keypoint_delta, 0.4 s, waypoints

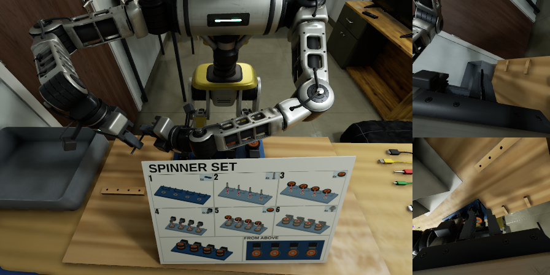R -223 419 318, 33 94 7, -86 27 44, 24. L -202 420 369, -85 26 46, 32 94 7, 4. Base. Camera 593, -3 78 62, 100 4 0

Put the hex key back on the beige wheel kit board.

R501506500501500500501500500 L500500500499496500501504500 B500500500
